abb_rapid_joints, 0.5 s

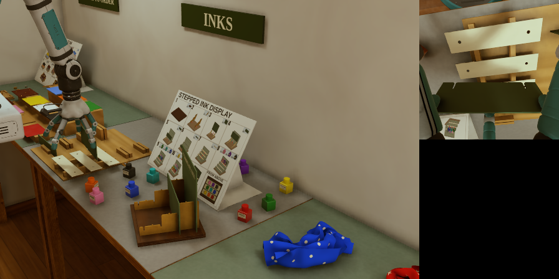R joints -17 20 141 0 18 -14, 381 97 987, 3 0 -100, 86 51 2, 152, tips 0 -119 127, 110 -36 130, 53 74 146, -25 35 148, -86 -28 145. Torso joints 823. Base. Camera -112 -1412 1617, 53 75 -38, 82 -57 0
MoveAbsJ [-16.7,20.1,140.8,-0.4,17.5,-13.9], vmax, fine, tool0;
g_MoveTo 152.4;
Set_thumb [0.0,-118.6,127.1];
Set_index [110.0,-35.5,130.4];
Set_middle [53.2,73.5,145.6];
Set_ring [-25.1,35.3,147.7];
Set_little [-85.9,-27.5,145.4];
Set_torso [822.7];
Set_base [0.0,0.0,0.0];

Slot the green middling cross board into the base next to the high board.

MoveAbsJ [5.5,18.7,142.3,-0.3,17.0,-31.8], vmax, fine, tool0;
g_MoveTo 137.2;
Set_thumb [0.0,-118.4,126.3];
Set_index [111.7,-36.2,128.8];
Set_middle [49.9,80.5,143.7];
Set_ring [-16.7,22.7,143.7];
Set_little [-91.3,-22.8,143.5];
Set_base [-0.1,0.1,0.0];
